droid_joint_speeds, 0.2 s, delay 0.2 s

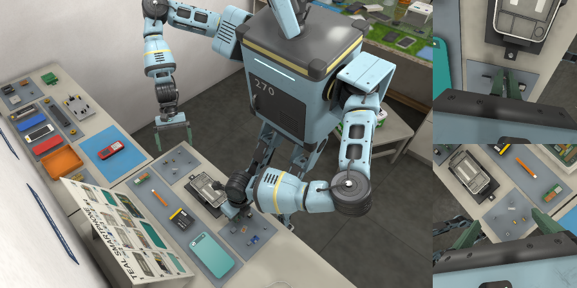R joints -45 135 30 121 -93 18 7, 434 -197 961, 26 43 -86, 87 -50 1, 110. L joints 94 35 -105 100 -102 71 -22, 444 157 872, 1 -2 -100, -100 0 -1, 9. Torso joints 495. Base. Camera 810 514 1845, -42 -51 -75, -74 67 -4

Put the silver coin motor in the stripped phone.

[0.00, -0.01, 0.00, -0.01, 0.02, 0.00, -0.03, 0.00, -0.01, -0.01, 0.00, 0.00, -0.01, 0.00, 0.01, 0.93, 0.000, 0.000, 0.000, 0.00]
